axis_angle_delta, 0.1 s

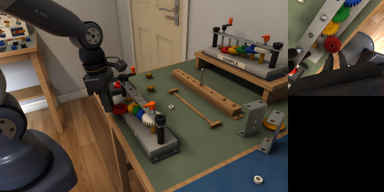R 330 -67 864, 7 -10 -99, -83 -56 0, 19. Base. Camera 17 -516 1215, 62 59 -52, 66 -75 -6

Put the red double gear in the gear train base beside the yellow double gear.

position: 1.6 -0.7 0.0; rotation: -0.72 -0.67 0.16 0.1; gripper: 0.0
base: 0.0 0.0 0.0
